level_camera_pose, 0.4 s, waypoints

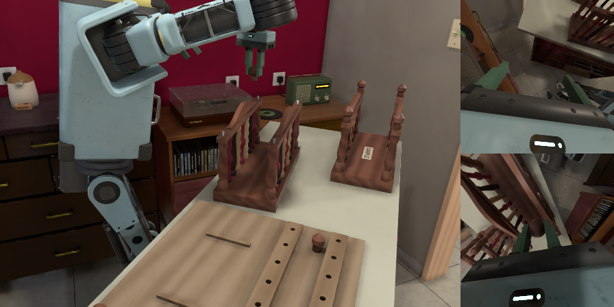R 77 264 1172, 0 100 0, -78 0 63, 28. L -150 289 1589, 61 77 -20, -31 0 -95, 110. Base. Camera 585, 1 42 91, 100 -2 0
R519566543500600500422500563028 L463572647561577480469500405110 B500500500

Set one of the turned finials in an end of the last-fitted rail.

R524568566500600500422500563000 L463572647561576480469500405110
